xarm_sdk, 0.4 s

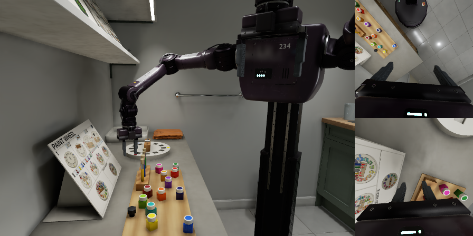R 353 -572 110, 0 0 -100, -93 38 0, 42. L 491 82 485, 0 0 -100, 0 100 0, 110. Base. Camera 999 236 470, -77 -61 -18, -63 78 1
right.set_servo_cartesian([353.4, -572.1, 110.4, 180.0, 0.2, -112.2])
right.set_gripper_position(327)
left.set_servo_cartesian([490.8, 82.2, 485.5, 179.9, -0.1, 180.0])
left.set_gripper_position(850)
base.move(0.0, 0.0, 0.0)

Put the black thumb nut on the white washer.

right.set_servo_cartesian([438.9, -501.7, 108.8, 180.1, 0.1, -98.4])
left.set_servo_cartesian([490.7, 82.4, 485.5, 179.9, -0.1, 180.0])
base.move(0.2, 0.0, 0.0)
